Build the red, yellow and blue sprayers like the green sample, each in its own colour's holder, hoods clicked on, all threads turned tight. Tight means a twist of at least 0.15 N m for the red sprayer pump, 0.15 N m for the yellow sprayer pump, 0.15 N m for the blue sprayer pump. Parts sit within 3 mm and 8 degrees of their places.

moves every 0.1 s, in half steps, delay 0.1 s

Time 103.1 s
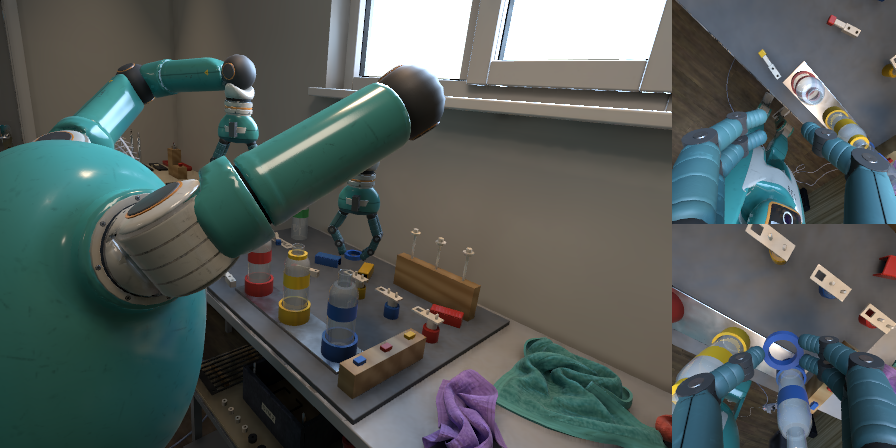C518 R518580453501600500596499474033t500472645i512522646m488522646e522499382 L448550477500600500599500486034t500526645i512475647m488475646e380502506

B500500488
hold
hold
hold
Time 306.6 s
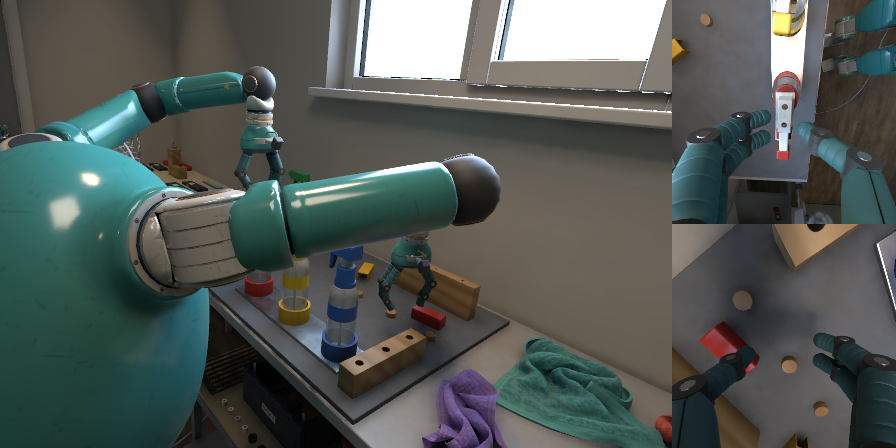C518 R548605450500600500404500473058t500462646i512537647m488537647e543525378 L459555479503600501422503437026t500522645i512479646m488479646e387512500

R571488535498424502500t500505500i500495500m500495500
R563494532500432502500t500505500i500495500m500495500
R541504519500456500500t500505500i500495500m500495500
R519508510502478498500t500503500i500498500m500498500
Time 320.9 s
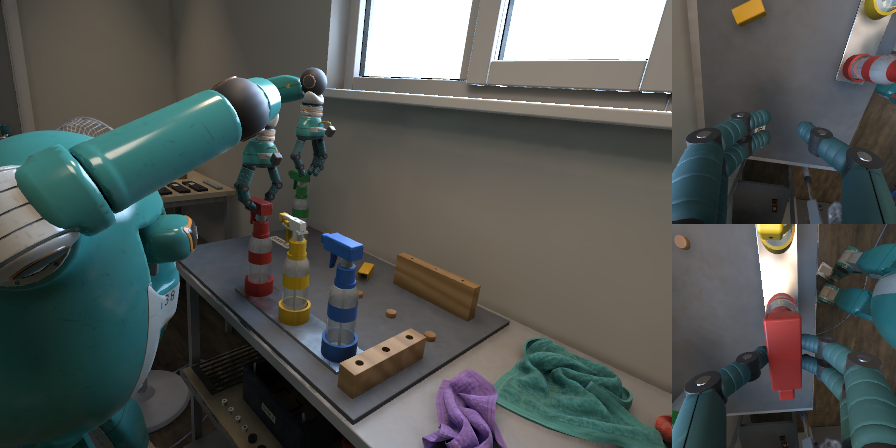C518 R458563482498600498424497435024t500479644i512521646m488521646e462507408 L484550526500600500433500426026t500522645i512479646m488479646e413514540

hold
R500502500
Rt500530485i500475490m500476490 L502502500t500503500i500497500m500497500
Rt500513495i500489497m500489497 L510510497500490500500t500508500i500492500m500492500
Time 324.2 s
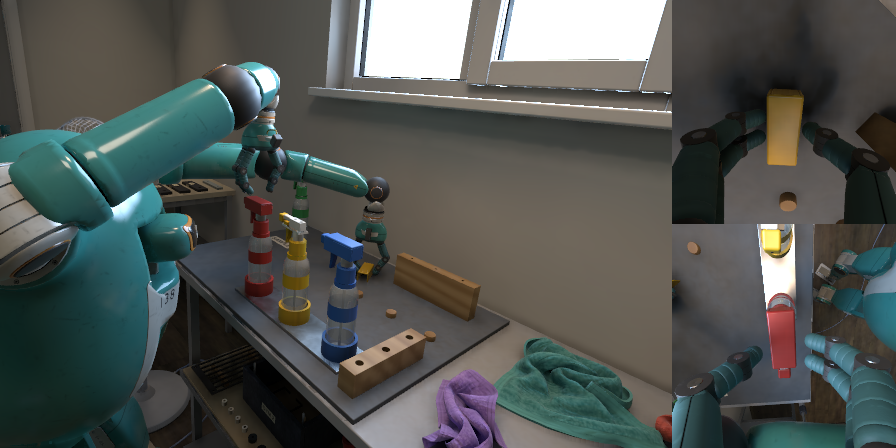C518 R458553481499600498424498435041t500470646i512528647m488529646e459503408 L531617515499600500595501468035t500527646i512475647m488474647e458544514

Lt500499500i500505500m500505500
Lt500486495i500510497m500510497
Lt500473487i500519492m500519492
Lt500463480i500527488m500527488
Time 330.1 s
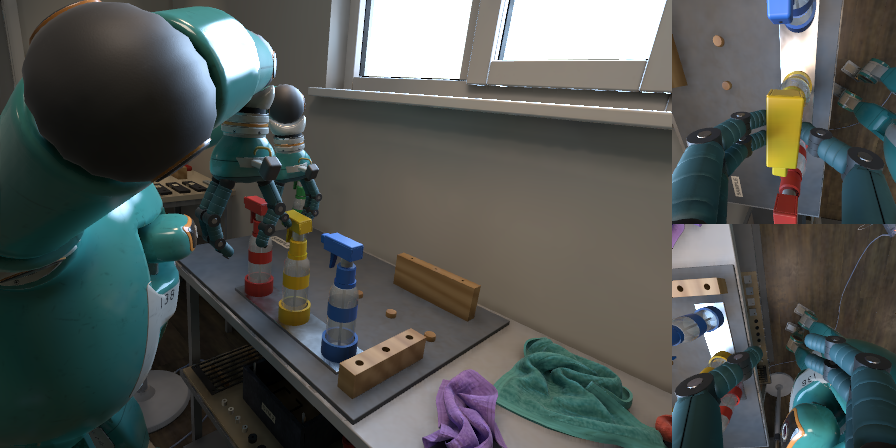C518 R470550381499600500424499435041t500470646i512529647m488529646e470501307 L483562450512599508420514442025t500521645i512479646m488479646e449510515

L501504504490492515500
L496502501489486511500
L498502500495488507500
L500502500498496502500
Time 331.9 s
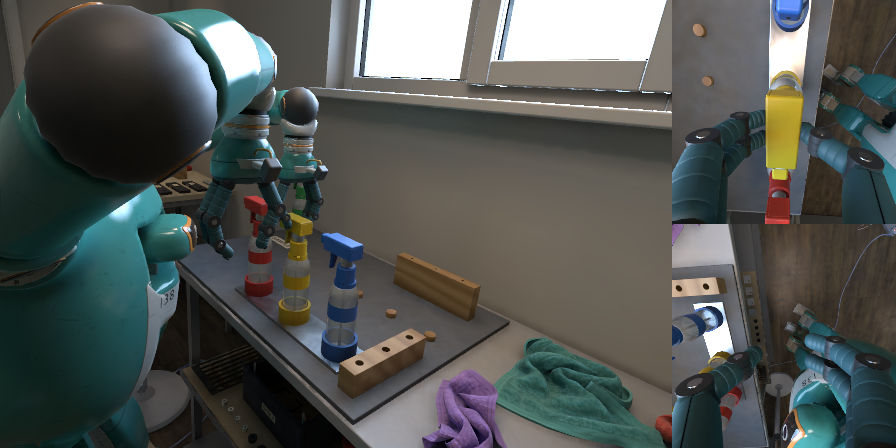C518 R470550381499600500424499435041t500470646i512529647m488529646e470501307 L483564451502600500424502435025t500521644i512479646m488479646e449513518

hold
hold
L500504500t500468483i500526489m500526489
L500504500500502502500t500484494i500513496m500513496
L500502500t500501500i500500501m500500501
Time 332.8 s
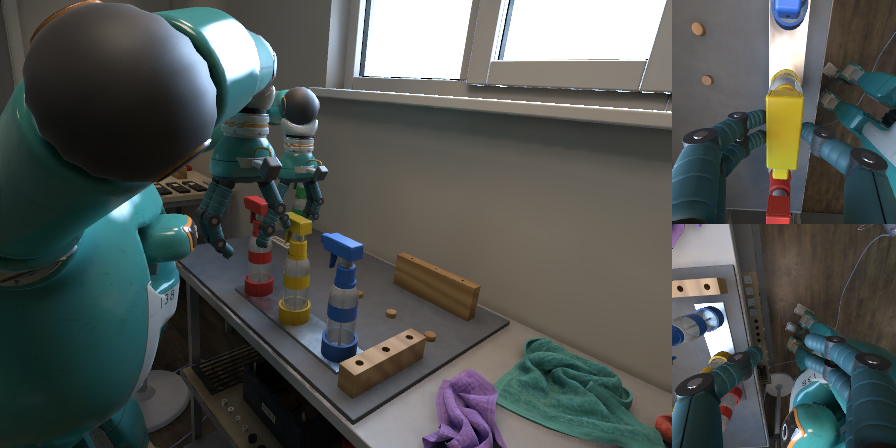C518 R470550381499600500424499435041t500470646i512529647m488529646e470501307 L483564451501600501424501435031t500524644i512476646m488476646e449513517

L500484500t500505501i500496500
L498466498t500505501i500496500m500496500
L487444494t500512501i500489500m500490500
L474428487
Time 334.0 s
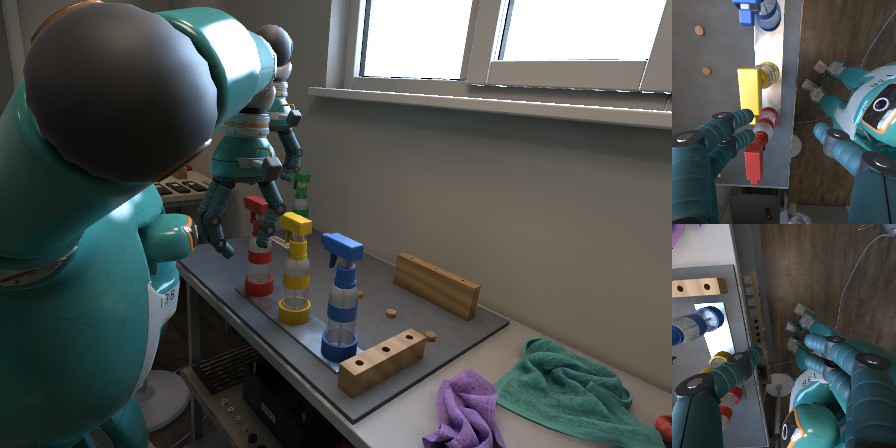C518 R470550381499600500424499435041t500470646i512529647m488529646e470501307 L470539444501600501424501435060t500539646i512462646m488463646e445499512

hold
hold
hold
hold
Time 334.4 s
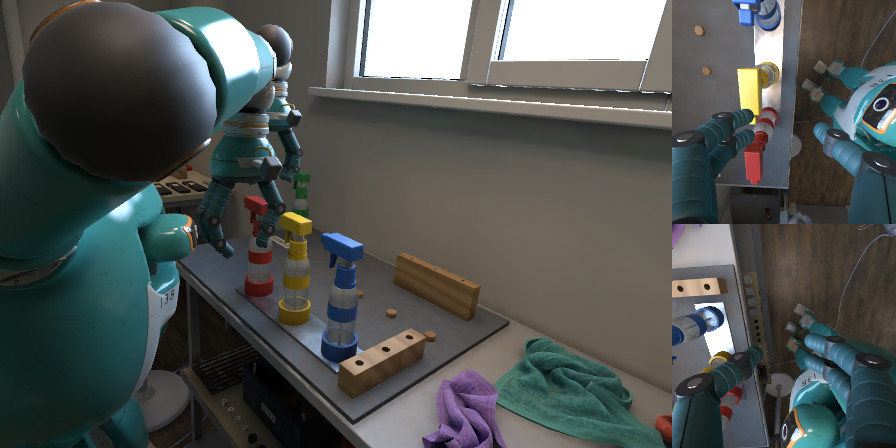C518 R470550381499600500424499435041t500470646i512529647m488529646e470501307 L470539444501600501424501435060t500539646i512462646m488463646e445499512

hold
hold
hold
hold
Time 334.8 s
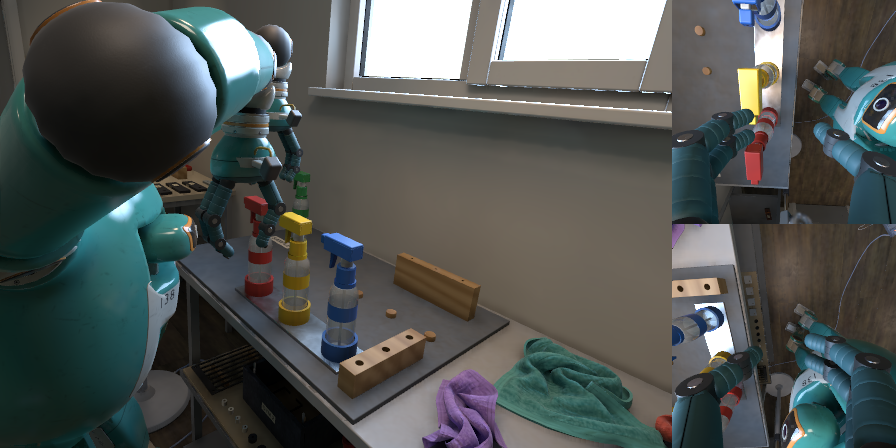C518 R470550381499600500424499435041t500470646i512529647m488529646e470501307 L470539444501600501424501435060t500539646i512462646m488463646e445499512

done
